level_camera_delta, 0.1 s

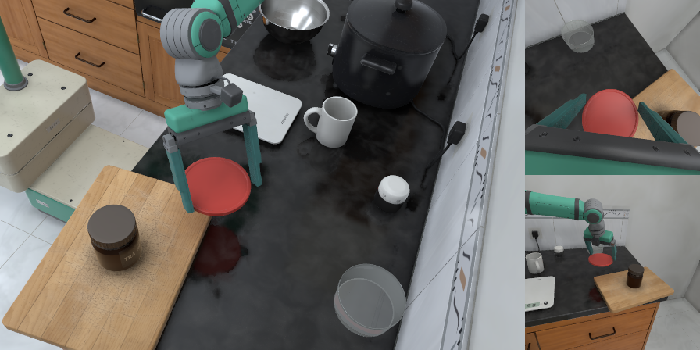R 1 667 487, 23 89 -39, -87 0 -50, 123. Camera 1603, 8 78 62, 99 -11 0

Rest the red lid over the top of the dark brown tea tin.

R454480474499506501496
